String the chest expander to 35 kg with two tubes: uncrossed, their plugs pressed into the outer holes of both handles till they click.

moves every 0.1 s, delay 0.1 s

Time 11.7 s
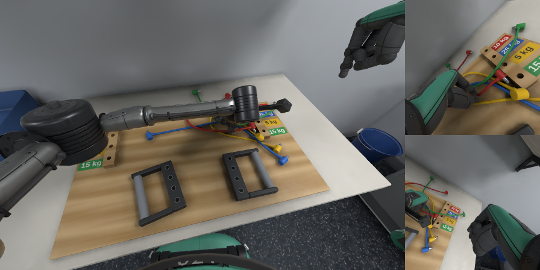C552 R578542323499600500494500600000t521544580i518548625m506543574r490540566l478538560e631525237 L527603334500600500510500400000t516463626i517447626m506456569r491460561l479460555e445555292

Lm500500497l500500498
Lm500500497r499499497l500499498
Lm500500497
L499498500500501500500l500499499
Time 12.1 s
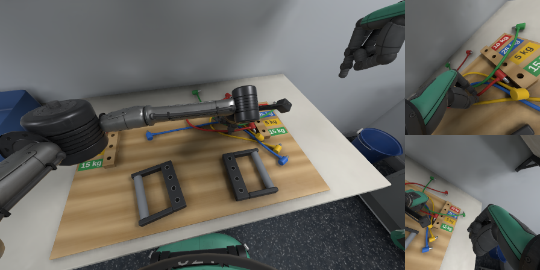C552 R578542323499600500494500600000t521544580i518548625m506543574r490540566l478538560e631525237 L527603334500600500510500400000t516462626i517446626m506456565r490459558l479460552e445555292

L498486498500503500500m500499498r500499499l500499499
L496472497500507500500
L490457494500512500500r500499499l500499499
L483451493500517500500r500499499
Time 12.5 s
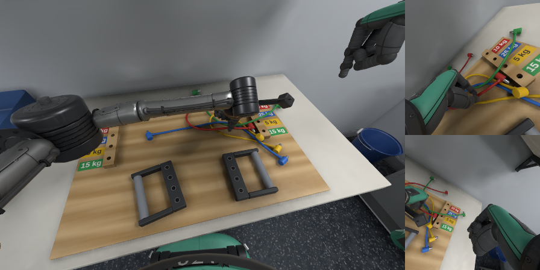C552 R578542323499600500494500600000t521544580i518548625m506543574r490540566l478538560e631525237 L526596334500600500503500400000t516462626i517446626m506455563r490458557l478459551e443553292

L472454494501520500500e458479497
L463464496501522500500r500499499
L456478498500522500500
L453490500499522500500
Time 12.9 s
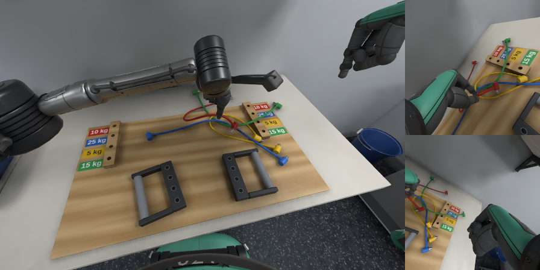C552 R578542323499600500494500600000t521544580i518548625m506543574r490540566l478538560e631525237 L514579331500600501476501403000t516462626i517446626m506455563r490457556l478458551e428546291

L451498502499522500500
L451503503500523499500
L452508504500523499500e454500467
L453513505500523500500e461499467
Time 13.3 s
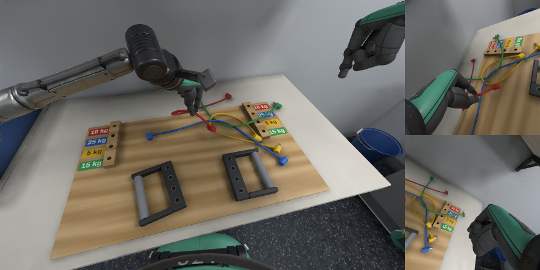C552 R578542323499600500494500600000t521544580i518548625m506543574r490540566l478538560e631525237 L493579332501600500444500417000t516462626i517446626m506455563r490457556l478458551e402546278

L454519508500522500500
L456525509500521500500
L460533509500520500500
L466536508501517500500
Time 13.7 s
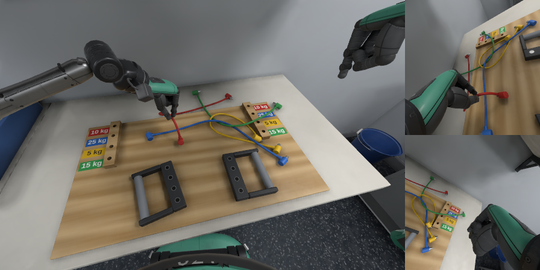C552 R578543323499600500494500600000t521544580i518548625m506543574r490540566l478538560e631525237 L477587335501600500425500434000t516462626i517446626m506455563r490457556l478458551e393547269

L477534505501513500500
L487527503500508500500
L493517501500505501500
L496510501500503501500
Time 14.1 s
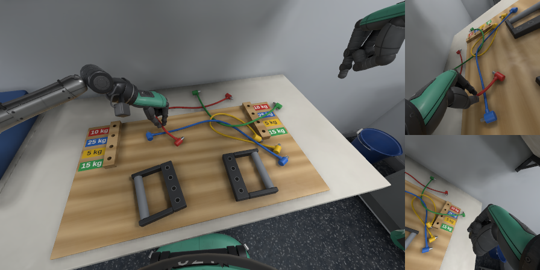C552 R578543323499600500494500600000t521544580i518548625m506543574r490540566l478538560e631525237 L469600337501600500415500448000t516462626i517446626m506455563r490457556l478458551e391552264

L498504500
hold
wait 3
Lt501478491i503521491m500500501r500500501l500500501
Lt500491496i501507497m500501505r500502503l501502502
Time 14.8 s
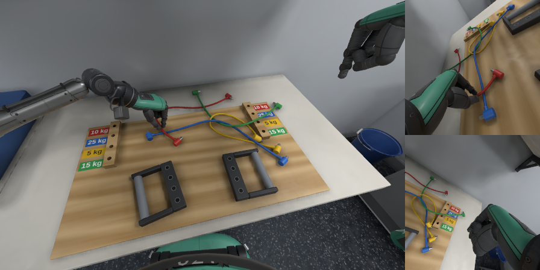C552 R578543323499600500494500600000t521544580i518548625m506543574r490540566l478538560e631525237 L468602337500600500414500449000t516462626i517446626m506455563r490457556l478458551e391552264

Lt500506498i499492499m500499507r500502506l501503507
Lt499512499i498487499m500501509r500502509l501502507
Lt499513500i498486499m500502505l500501506
Lt499508500i498491500m500501504
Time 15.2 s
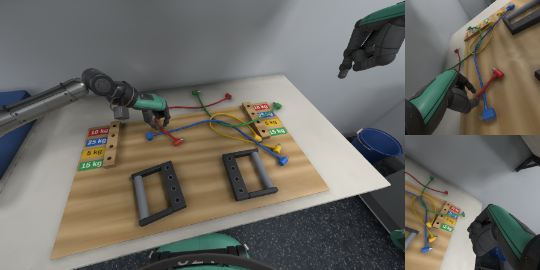C552 R578543323499600500494500600000t521544580i518548625m506543574r490540566l478538560e631525237 L468602337500600500414500449008t515470624i516437625m506456572r490460564l479461558e391552264

Li500497500
hold
Li500501500
hold
L503493503
L507481508501502500500
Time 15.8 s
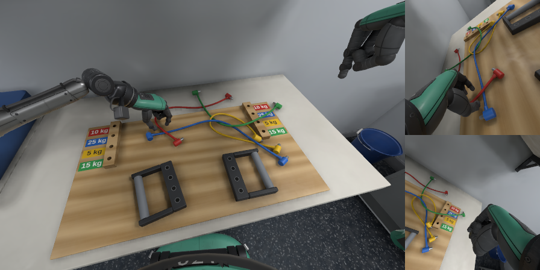C552 R578543323499600500494500600000t521544580i518548625m506543574r490540566l478538560e631525237 L468602337500600500414500449016t515475624i515432625m506457574r490460566l478461559e391552264

L516472519503504501500t500499500
L528470533504506502500e527491534
L538474544505508503500
L543480550506509503500
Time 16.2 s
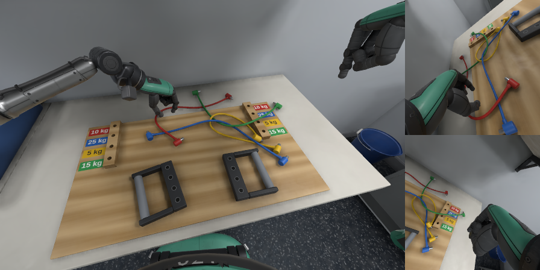C552 R578542323500600500494500600000t521544580i518548625m506543574r490540566l478538560e631525237 L476591347498600504411500454015t515474624i515432625m506457574r490460566l478461559e397550272

L542489550506509502500
L540497548506507502500
L532506538505505501500
L521514524
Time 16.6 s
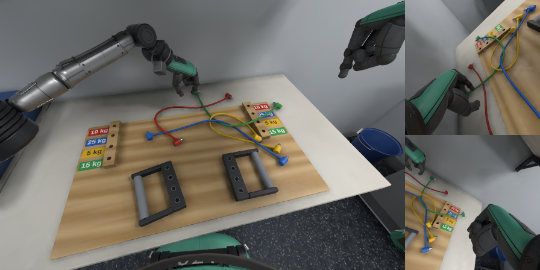C552 R578542323500600500494500600000t521544580i518548625m506543574r490540566l478538560e631525237 L492587366496599511407500464015t515474624i515432625m506457574r490460566l478461559e418548287

L510517513502501500500
L504514506
L501507503
L500503501
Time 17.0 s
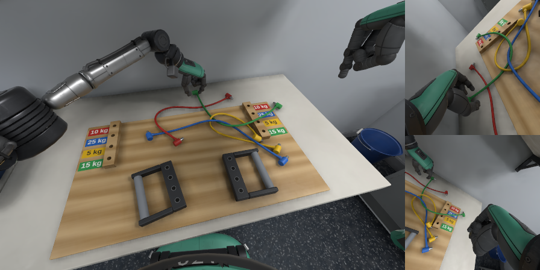C552 R578542323499600500494500600000t521544580i518548625m506543574r490540566l478538560e631525237 L497593372496599513406500466015t515474624i515432625m506457574r490460566l478461559e428549291

hold
hold
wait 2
L503505505503500501500
L505512511507500503500
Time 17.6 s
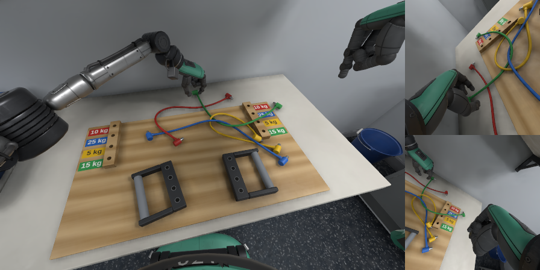C552 R578542323499600500494500600000t521544580i518548625m506543574r490540566l478538560e631525237 L497593372496599513406501466015t515474624i515432625m506457574r490460566l478461559e428549291

L508520515512500505500
L508524516514500506500e508506501
L507524512511500504500e507506500
L503519508506500502500
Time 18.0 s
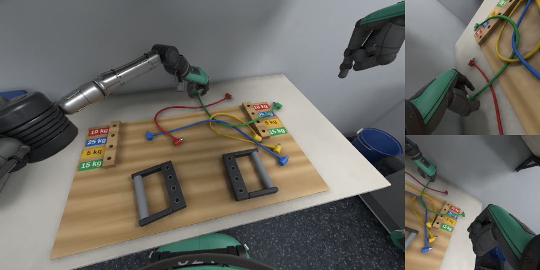C552 R578542323499600500494500600000t521544580i518548625m506543574r490540566l478538560e631525237 L499601378489595528406499466015t515474624i515432625m506457574r490460566l478461559e431551291

L502513504503500501500
L501508502
hold
hold
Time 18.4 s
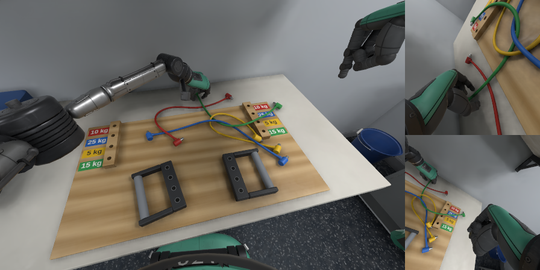C552 R578542323499600500494500600000t521544580i518548625m506543574r490540566l478538560e631525237 L500606380488594532406500466014t515474624i515432625m506457574r490460566l478461559e434553291

hold
hold
hold
L499503500
L499505500t501501501
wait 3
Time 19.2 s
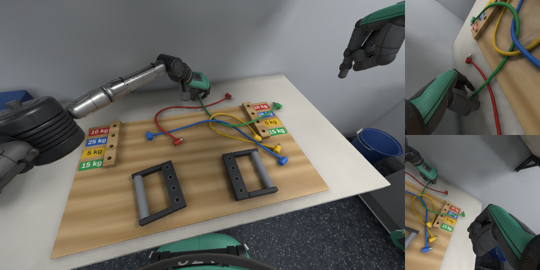C552 R578542323499600500494500600000t521544580i518548625m506543574r490540566l478538560e631525238 L500606381488594533406500466014t514474624i515432625m506457574r490460566l478461559e434553292

hold
L499504501t501495500i500504500
L499502501
Lt501494500i500505500
Lt501494500i501505500
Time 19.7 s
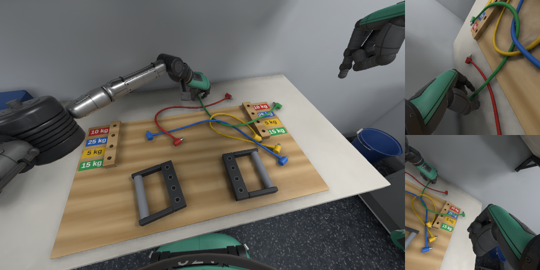C552 R578542323499600500494500600000t521544580i518548625m506543574r490540566l478538560e631525238 L500605381488594532406499466012t514472625i515434625m506457574r490460566l478461559e434553292

Lt501494500i501505500
Lt501493500i501506500
Lt501493500i501506500
Lt501493499i501507499
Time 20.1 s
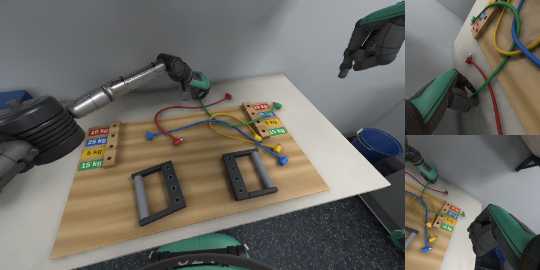C552 R578542323499600500494500600000t521544580i518548625m506543574r490540566l478538560e631525237 L500605381488594533406500466003t515465625i516439626m506457574r490460566l478461559e434553291

Lt500493499i501508499
L498501499499499500500t500493499i501508499
L497495498499496500500i501508499
L495487497500491500500t500493499i501507499
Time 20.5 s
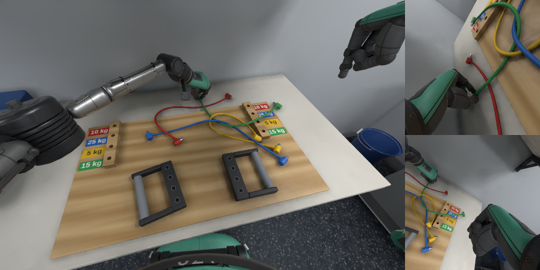C552 R578542323499600500494500600000t521544580i518548625m506543574r490540566l478538560e631525237 L500605380488594532406500466000t515462626i516442627m506457574r490460566l478461559e433553291

L493478495500485500500t501488496i502512496m500500499r500500499l500500499
L491475492500480500500t501483494i503516494m500500497r500500497l501500497
L488477489500477501500t501480493i503518493
L487483487499476501500t501479492i503520492m500500497r500500497l501499497
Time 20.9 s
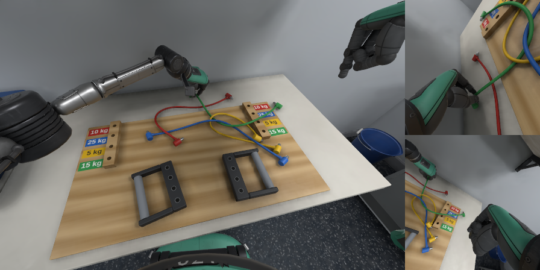C552 R578542323499600500494500600000t521544580i518548625m506543574r490540566l478538560e631525237 L497599378483594530414500449000t515462626i516443627m506456573r490460564l479461558e428550291

L486488486499476500500t502477492i504522492m500500497r500500497l501499497
L487491486499476500500t502476490i505524490m500500497
L487494485500476500500t502475490i505525490m500500497r500500497l500500498e493495499
L488496484500476500500m500500497l500500498e496495500
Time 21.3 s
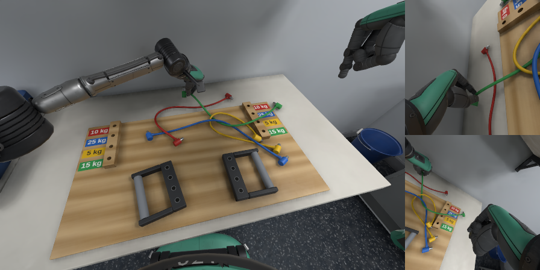C552 R578542323499600500494500600000t521544580i518548625m506543574r490540566l478538560e631525237 L492593373474594522435500424000t515461626i516444627m506456569r490460561l479460555e423548290

L488499483499476500500m500500497r500499497l500500498
L490500482499476500500m500500497l500499498
L491503481499476501500t502474490m500500497
L492505481499476501500m500499498r499499499
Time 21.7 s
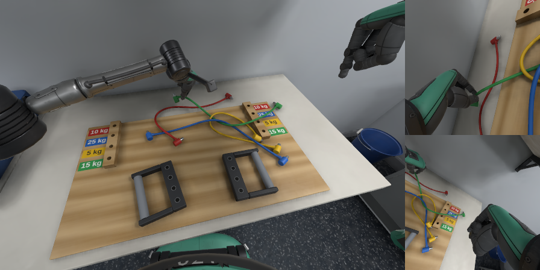C552 R578542323499600500494500600000t521544580i518548625m506543574r490540566l478538560e631525237 L487592366469594513463500407000t515461626i516444627m506456565r491459558l479460552e421547289

L493507480499476501500l500499499
L493510480500477501500m500499499r499499499
L495514481500478501500r500498499
L496518483499480500500e509508501
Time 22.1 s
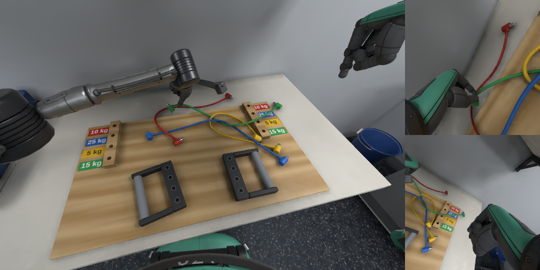C552 R578542323499600500494500600000t521544580i518548625m506543574r490540566l478538560e631525237 L483595358466594502495500400000t515461626i516444627m506455563r490458556l478458551e423549289

L497517488499484500500
L498514492499489500500t501480493i503519493
L500510495500494501500t501486495i503514495
L500506497500497501500
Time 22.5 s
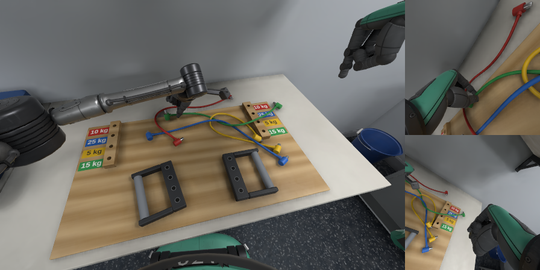C552 R578542323499600500494500600000t521544580i518548625m506543574r490540566l478538560e631525237 L482602352467594494519500402000t515461626i516444627m506455563r490457556l478458551e427553290

L500503499
hold
Li501514495
hold
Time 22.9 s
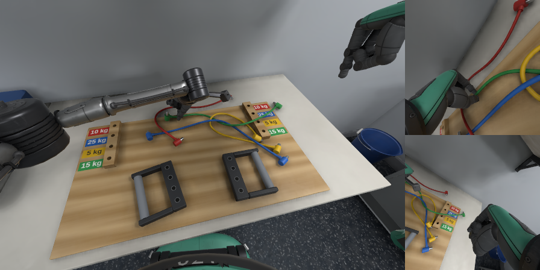C552 R578542323499600500494500600000t521544580i518548625m506543574r490540566l478538560e631525237 L482603352466594493520500402000t516462626i517443627m506455563r490457556l478458551e427553290

Lt500485495i501515495
hold
Li503514495
hold
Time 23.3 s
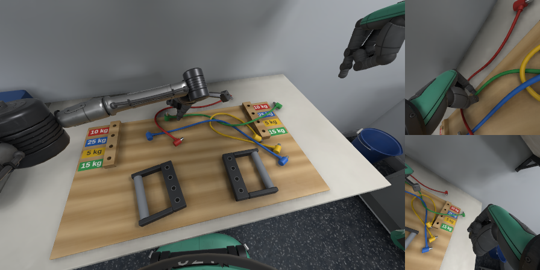C552 R578542323499600500494500600000t521544580i518548625m506543574r490540566l478538560e631525237 L482603352466594493520500402000t515462626i516444627m506455563r490457556l478458551e428553290

hold
Li502515495
Lt500485495
Lt500492497i501508497m500500502r500501502l500501501
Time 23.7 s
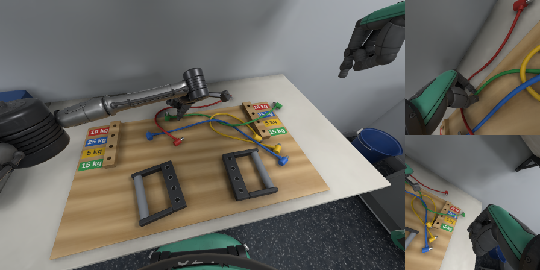C552 R578542323499600500494500600000t521544580i518548625m506543574r490540566l478538560e631525237 L482603352466594493520500402000t516461626i517443627m506455563r490457556l478458551e428553290

Lt499506499i499495499m500501505r500501504l501502506
Lt499515499i498486499m500503508r500503507l501502505
Lt499518499i498485499m500501508r500502507l500501503
Lr500501505l500500502
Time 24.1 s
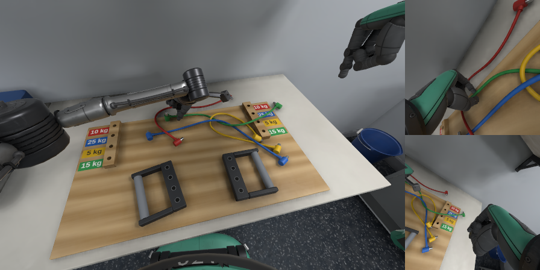C552 R578542323499600500494500600000t521544580i518548625m506543574r490540566l478538560e631525237 L482603352466594493520500402004t515466625i516439626m506457568r490459560l479460555e428553290

Lt500505500i500496500m500499503r500500502
Lm500500502r500500502l500500502
Ll500500502
hold
hold
